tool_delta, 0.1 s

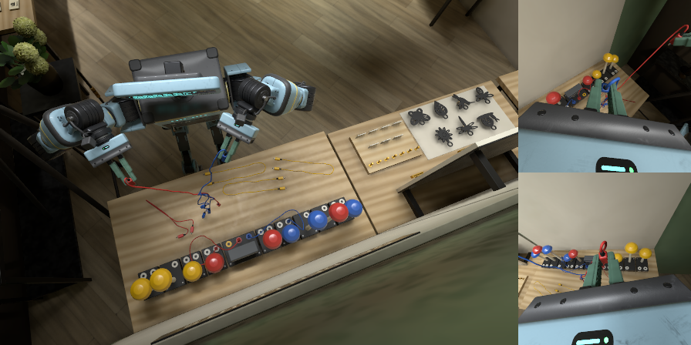R -341 799 271, 47 54 -70, -83 1 -56, 13. L -67 799 347, -41 57 -71, -87 0 50, 13. Base. Camera 2208, 4 94 35, 100 -5 0

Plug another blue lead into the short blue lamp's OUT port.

R500500499500500500487 L506488469505503496487 B500500500
